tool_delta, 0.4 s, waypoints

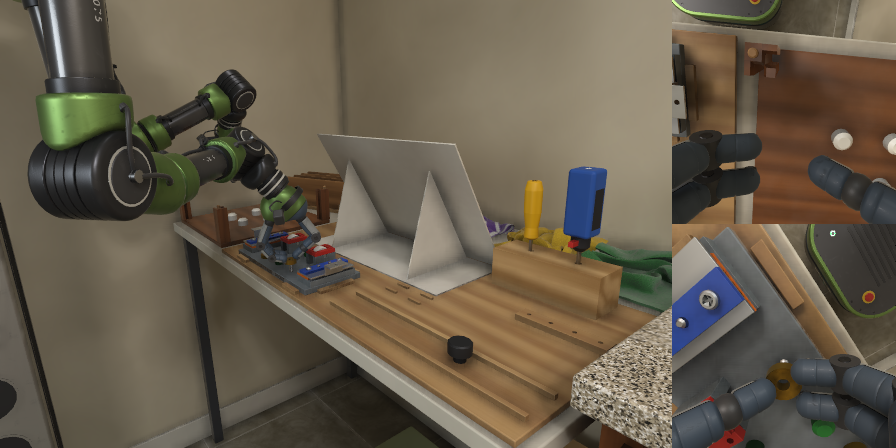R -108 319 861, 3 100 4, -100 4 -8, 10, tips 0 -14 129, 12 13 131, -12 14 131. L -274 207 1167, 1 100 -1, -57 1 82, 28, tips 0 23 129, 12 -22 131, -12 -22 130. Base. Camera 366, -1 28 96, 100 5 0

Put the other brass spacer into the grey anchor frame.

R500500512501500500490t500505497i500495497m500495498 L500500500500500500499t500500500i500500500m500500500 B500500500
